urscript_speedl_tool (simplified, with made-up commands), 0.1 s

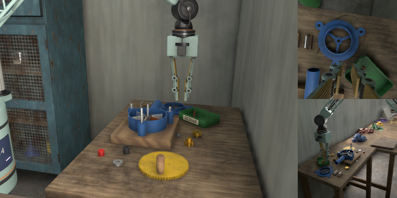R 138 312 1066, 1 100 0, 97 -1 -23, 22. Base. Camera 407, 0 30 95, 100 -1 0

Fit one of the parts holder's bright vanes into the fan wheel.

speedl(in_tool([0.076, -0.210, -0.007, 0.00, 0.00, 0.00]), a=5)
rq_move(223)
set_base([0.000, 0.000, 0.00])
